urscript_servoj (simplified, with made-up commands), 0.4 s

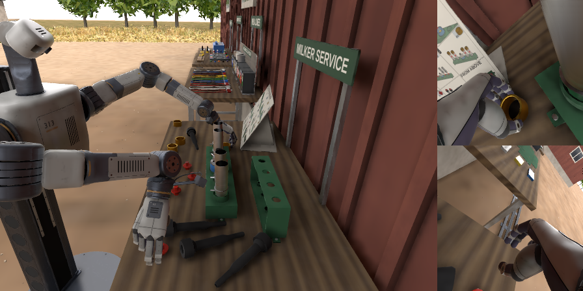R joints 106 28 -117 96 -96 102 -40, 540 -217 100, -11 -2 -99, 19 -98 0, 36, tips 15 21 125, 24 72 126, 6 72 125, -10 40 66, -22 39 59. L joints -54 108 22 81 91 -24 25, 553 592 28, 0 0 -100, -97 -25 0, 47, tips 15 -16 124, 22 -77 125, 4 -79 125, -12 -71 121, -27 -73 109. Torso joints 589. Base. Camera 797 -680 641, -20 88 -43, 97 22 1
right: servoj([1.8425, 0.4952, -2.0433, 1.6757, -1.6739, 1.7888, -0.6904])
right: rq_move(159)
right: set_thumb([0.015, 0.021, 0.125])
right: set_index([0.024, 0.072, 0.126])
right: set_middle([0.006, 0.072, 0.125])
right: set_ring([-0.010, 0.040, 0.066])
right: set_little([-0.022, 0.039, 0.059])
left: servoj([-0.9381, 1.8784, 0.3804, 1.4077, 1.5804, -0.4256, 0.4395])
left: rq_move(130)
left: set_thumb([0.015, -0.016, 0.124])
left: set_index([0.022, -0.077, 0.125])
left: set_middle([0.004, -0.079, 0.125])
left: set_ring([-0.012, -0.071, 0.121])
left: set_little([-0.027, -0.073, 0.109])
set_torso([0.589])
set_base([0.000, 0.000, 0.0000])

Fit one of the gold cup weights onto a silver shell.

right: servoj([1.8432, 0.4971, -2.0434, 1.6784, -1.6743, 1.7885, -0.6893])
right: set_thumb([0.015, 0.021, 0.124])
right: set_little([-0.021, 0.039, 0.059])
left: servoj([-0.7975, 1.8365, 0.3735, 1.4438, 1.5672, -0.5487, 0.4057])
left: rq_move(169)
left: set_thumb([0.017, -0.044, 0.117])
left: set_index([0.021, -0.060, 0.122])
left: set_middle([0.005, -0.067, 0.122])
left: set_ring([-0.012, -0.070, 0.121])
set_base([0.000, 0.000, 0.0001])
